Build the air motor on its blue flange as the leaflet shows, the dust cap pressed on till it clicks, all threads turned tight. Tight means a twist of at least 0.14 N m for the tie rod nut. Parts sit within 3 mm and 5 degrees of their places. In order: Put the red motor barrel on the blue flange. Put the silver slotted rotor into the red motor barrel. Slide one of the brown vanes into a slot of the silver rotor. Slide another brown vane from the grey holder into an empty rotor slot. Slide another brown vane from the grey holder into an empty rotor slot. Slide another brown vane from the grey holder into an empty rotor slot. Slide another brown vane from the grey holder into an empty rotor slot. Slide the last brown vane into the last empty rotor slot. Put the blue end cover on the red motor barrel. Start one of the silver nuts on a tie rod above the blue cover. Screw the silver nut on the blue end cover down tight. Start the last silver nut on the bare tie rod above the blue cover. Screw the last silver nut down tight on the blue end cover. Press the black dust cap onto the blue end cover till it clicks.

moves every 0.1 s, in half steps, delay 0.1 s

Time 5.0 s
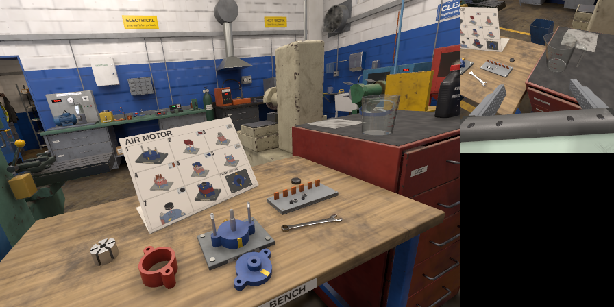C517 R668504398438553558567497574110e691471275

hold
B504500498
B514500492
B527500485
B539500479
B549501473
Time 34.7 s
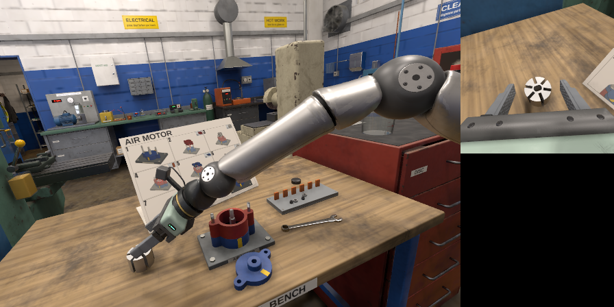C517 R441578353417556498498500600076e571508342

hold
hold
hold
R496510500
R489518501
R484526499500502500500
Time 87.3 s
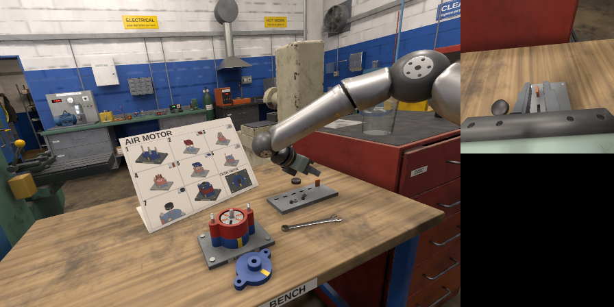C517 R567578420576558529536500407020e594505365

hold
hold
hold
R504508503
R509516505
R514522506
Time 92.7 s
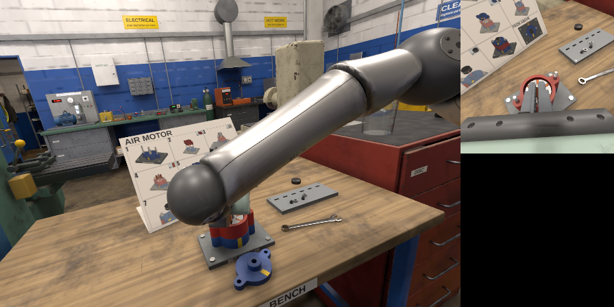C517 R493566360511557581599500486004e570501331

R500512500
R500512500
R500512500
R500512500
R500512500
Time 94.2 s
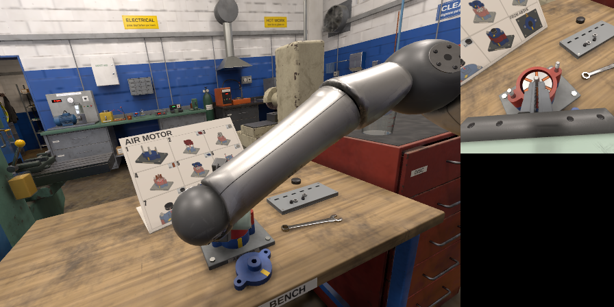C517 R493573360511557581599500486012e568504331

hold
R498494496
R497486490
R498476483500498500500
R498468479500496500504
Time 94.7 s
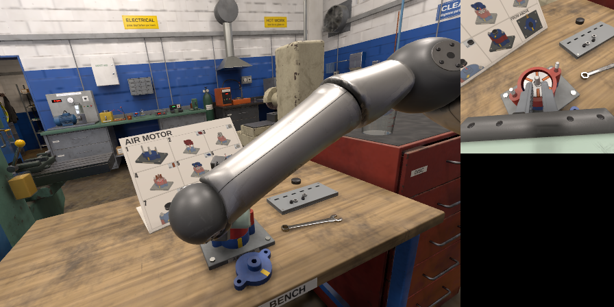C517 R493569358511557581599500487015e568503330

R500472478500488500500
R505484478500478500505
R510496484500466500500e542458513
R514506487500456500506e553454521
R514514487498452501500
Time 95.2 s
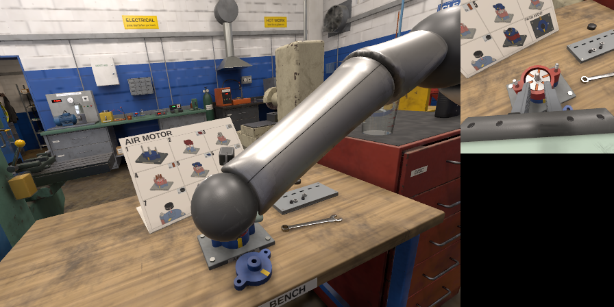C517 R495567353490557581599500512029e577493331

R514516484498450501506
R516516483499448498500
R516514483499450498506
R516516483498450501500
R515516481498450501505e556470515
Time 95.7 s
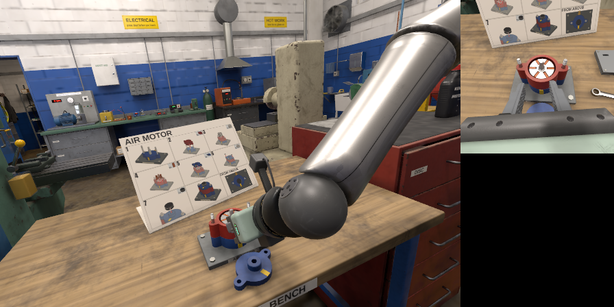C517 R499571349453558567582500557041e593481334

R517516480499450498500e555476517
R519516480499448498503e553480517
R519516480500448500500
R521516479497450499500
R519518480499454498500
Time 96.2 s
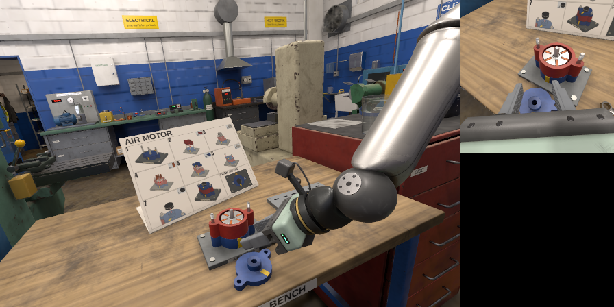C517 R504576343428559537546500589049e607476339

R518520482500460500500
R512522488498470501500
R507518492500482500500
R502512495500490500500
hold
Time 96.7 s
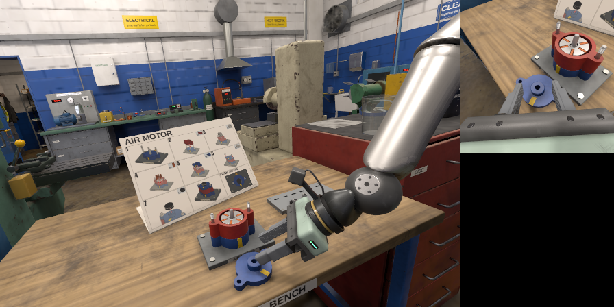C517 R507581339421559518522500597049e612480349

hold
hold
hold
R496506502
R493514504
R487522504
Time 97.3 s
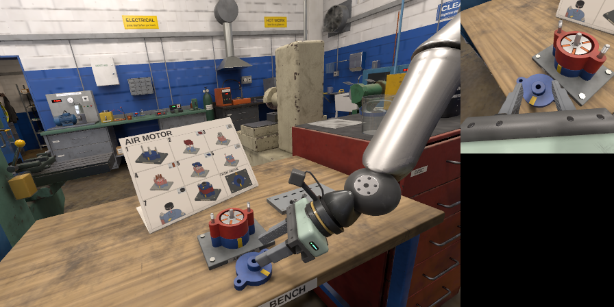C517 R507581340421559518522500597049e611481350

R484524503
R484524503
R487522504
R490516503
R494510501
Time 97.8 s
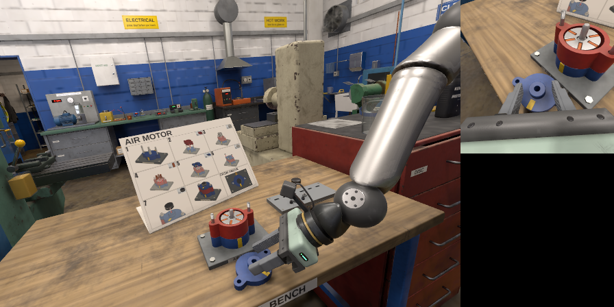C517 R503588341421559518523500597049e606487355

hold
hold
R500500500500500500460
R500500500500500500460
R500500500500500500460
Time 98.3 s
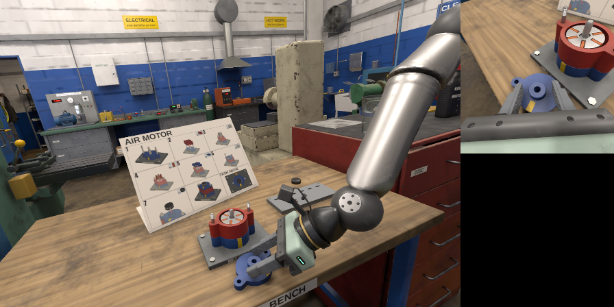C517 R502589341421559518523500597029e605488355

hold
R500498500
R500490500
R498478501500502500500
R497458504
R497440508500504500500
